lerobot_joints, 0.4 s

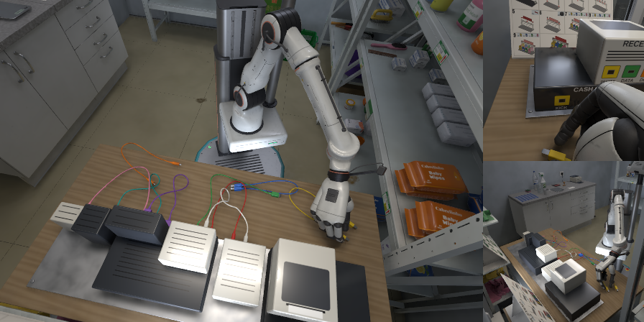R joints -21 13 112 -69 34 119, 706 163 32, 38 32 -87, 65 -76 0, 10, tips 22 44 177, 26 88 179, 6 62 106, -14 57 94, -30 55 85. Torso joints 343. Base. Camera 866 -269 810, -54 18 -82, 23 97 5
{"j1.pos": -20.7, "j2.pos": 12.8, "j3.pos": 111.6, "j4.pos": -69.4, "j5.pos": 34.5, "j6.pos": 119.1, "grip.pos": 7, "thumb_x.pos": 21.5, "thumb_y.pos": 44.1, "thumb_z.pos": 176.9, "index_x.pos": 26.5, "index_y.pos": 88.0, "index_z.pos": 178.6, "middle_x.pos": 6.1, "middle_y.pos": 62.0, "middle_z.pos": 105.9, "ring_x.pos": -13.9, "ring_y.pos": 57.1, "ring_z.pos": 93.6, "little_x.pos": -29.9, "little_y.pos": 55.4, "little_z.pos": 84.5, "t1.pos": 342.5, "forward.pos": 0.0, "left.pos": 0.0, "turn_left.pos": 0.0}

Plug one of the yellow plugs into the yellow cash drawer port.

{"j1.pos": -20.7, "j2.pos": 13.7, "j3.pos": 112.4, "j4.pos": -72.4, "j5.pos": 33.4, "j6.pos": 123.2, "grip.pos": 7, "thumb_x.pos": 21.4, "thumb_y.pos": 44.5, "thumb_z.pos": 176.3, "index_x.pos": 25.5, "index_y.pos": 88.0, "index_z.pos": 178.6, "middle_x.pos": 6.0, "middle_y.pos": 61.9, "middle_z.pos": 105.9, "ring_x.pos": -14.0, "ring_y.pos": 56.9, "ring_z.pos": 94.1, "little_x.pos": -30.4, "little_y.pos": 55.3, "little_z.pos": 84.4, "t1.pos": 342.6, "forward.pos": -0.1, "left.pos": 0.0, "turn_left.pos": 0.0}
